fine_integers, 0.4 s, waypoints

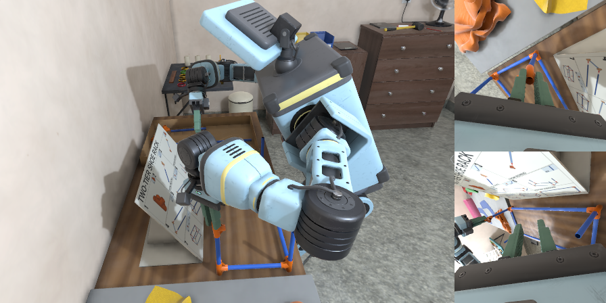R 421 -51 243, 1 71 -71, 0 -71 -71, 26. L 357 387 211, -10 12 -99, 74 -66 -16, 15. Base. Camera 313 908 770, 0 -83 -55, -100 2 -3
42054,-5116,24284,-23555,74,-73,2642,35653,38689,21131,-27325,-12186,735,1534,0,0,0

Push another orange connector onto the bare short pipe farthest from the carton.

42087,-5139,24258,-23558,87,-74,2642,35183,39140,20840,-28598,-12791,-209,6,0,5,0
